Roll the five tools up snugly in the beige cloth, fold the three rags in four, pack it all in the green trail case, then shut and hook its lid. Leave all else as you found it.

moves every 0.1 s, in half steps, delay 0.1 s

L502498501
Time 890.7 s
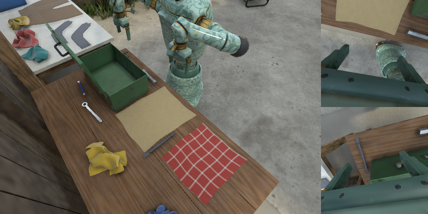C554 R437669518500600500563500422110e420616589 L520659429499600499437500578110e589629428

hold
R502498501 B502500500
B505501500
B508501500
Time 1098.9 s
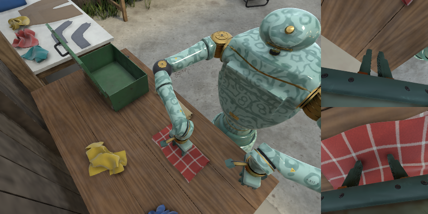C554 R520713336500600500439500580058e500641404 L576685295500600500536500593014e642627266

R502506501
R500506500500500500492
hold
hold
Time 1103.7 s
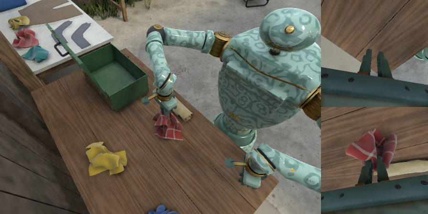C554 R501675366500600499439500580012e493619439 L576685295500600500536500593014e642627266

R461498554
R461498554
R463500555
R465502556
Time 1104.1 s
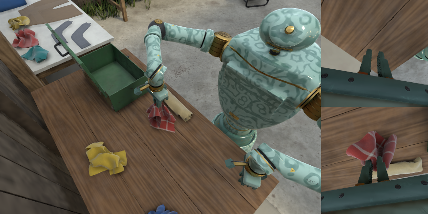C554 R492674378500600499439500579012e494619451 L576685295500600500536500593014e642627266

R463502555503498499500
R464500553
R462502553
R461504554
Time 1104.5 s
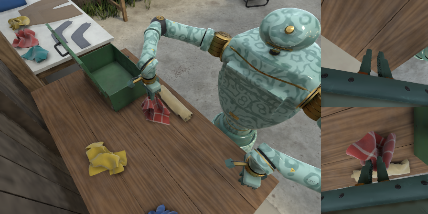C554 R484675390500600500439500579012e497620462 L576685295500600500536500593014e642627266

R463506555500498500500
R463508555
R466508550
R468508545
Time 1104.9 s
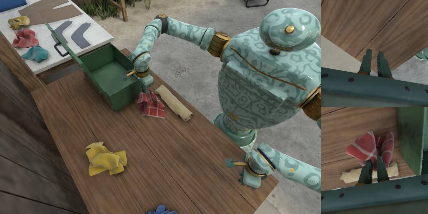C554 R476676401501600500438500578012e500623470 L576685295500600500536500593014e642627266

R475506537
R482506527
R490502515
hold
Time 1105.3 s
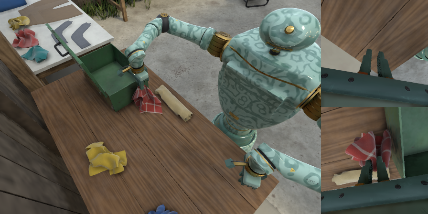C554 R470678409501600500438500578012e502624475 L576685295500600500536500593014e642627266

hold
hold
hold
hold
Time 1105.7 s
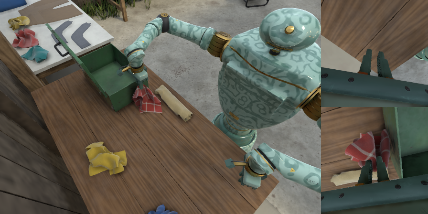C554 R470678410500600500438500578012e502624475 L576685295501600500536500593014e642627266

hold
hold
hold
R500500500
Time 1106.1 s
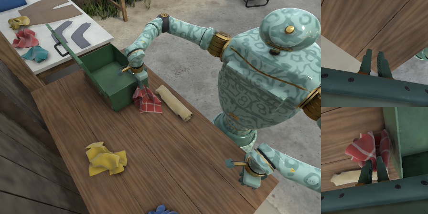C554 R470678410500600500438500578012e502624475 L576685295501600500536500593014e642627266

R503494499
R508474493
R514450485
R522428475
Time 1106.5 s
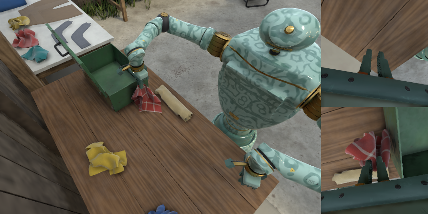C554 R471675409500600500438500578012e502624475 L576685295501600500536500593014e642627266

R529418470500498500500e497460479
R532420467
R536432464500500500500
R538448461
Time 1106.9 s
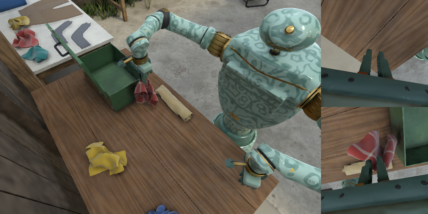C554 R477658402500600500437500578012e501616471 L576685295501600500536500593014e642627266

R540462460
R544472457
R548478455
R551480452
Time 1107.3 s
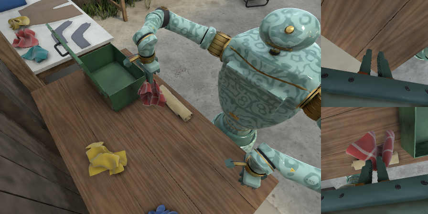C554 R486651393500600501437499578012e500611464 L576685295501600500536500593014e642627266

R554482451
R558484448
R561484446
R565486443
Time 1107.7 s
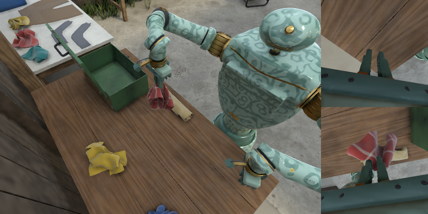C554 R497647382500600501437499578012e498608455 L576685295501600500536500593014e642627266

R570488441
R571490440
R574492439
R570494441
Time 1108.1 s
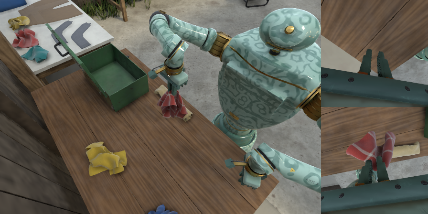C554 R512645369499600501437499578012e497605441 L576685295501600500536500593014e642627266

R563496447
R551498456
R539500468
R522500484
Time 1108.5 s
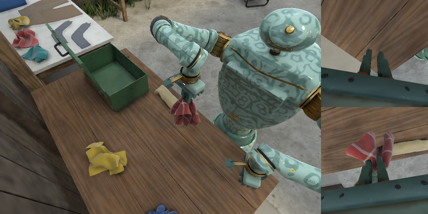C554 R525644359500600501437499578012e499603426 L576685295501600500536500593014e642627266

hold
hold
hold
R500498500
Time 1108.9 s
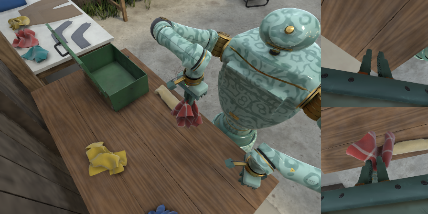C554 R526644357500600500437500578012e499603424 L576685295501600500536500593014e642627266

hold
hold
hold
hold
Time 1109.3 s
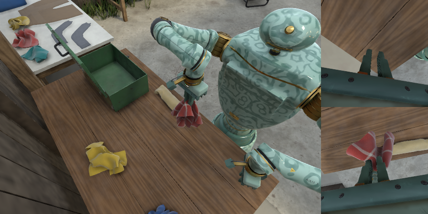C554 R526644357500600500437500578012e499603423 L576685295501600500536500593014e642627266

hold
hold
hold
hold
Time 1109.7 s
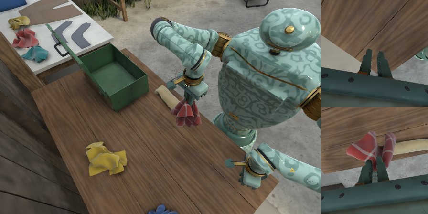C554 R526644357500600500437500578012e499603423 L576685295501600500536500593014e642627266

hold
hold
hold
hold
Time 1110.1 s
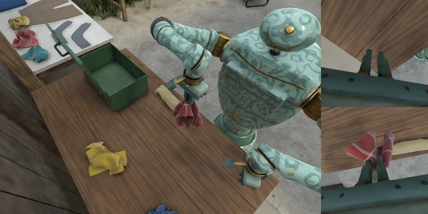C554 R526644357500600500437500578012e499603423 L576685295501600500536500593014e642627266

hold
hold
hold
hold
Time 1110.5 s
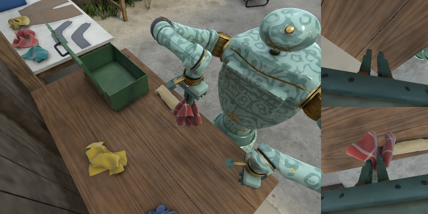C554 R526644357500600500437500578012e499603424 L576685295501600500536500593014e642627266

hold
hold
hold
hold
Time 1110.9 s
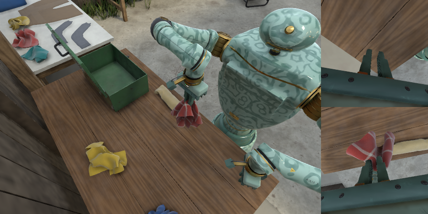C554 R526644357500600500437500578012e499603424 L576685295501600500536500593014e642627266

hold
hold
hold
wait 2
R504520496
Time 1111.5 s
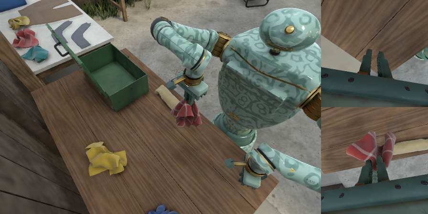C554 R526644357500600500437500578012e499603424 L576685295501600500536500593014e642627266

R508542488
R505558480
R503566477
R496568478
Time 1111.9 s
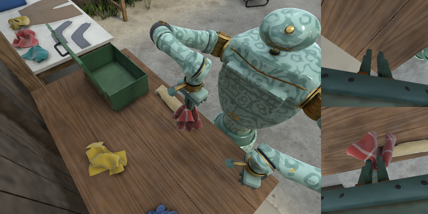C554 R527652355500600501437500578012e498607421 L576685295501600500536500593014e642627266

R489566481
R480560478
R469554473
R460550468
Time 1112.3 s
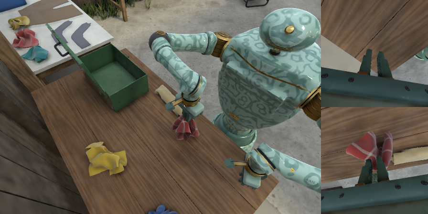C554 R525666350500600500437500578012e497615417 L576685295501600500536500593014e642627266

R453546465
R448546460
R448546460
R452548462
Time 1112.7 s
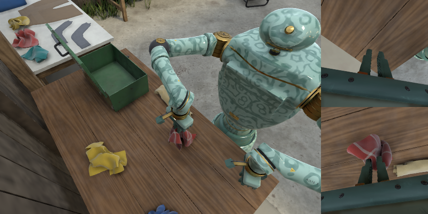C554 R515677342501600501437500578012e497621413 L576685295500600500536500593014e642627266

R455550464
R456552467
R458552468
R460554468
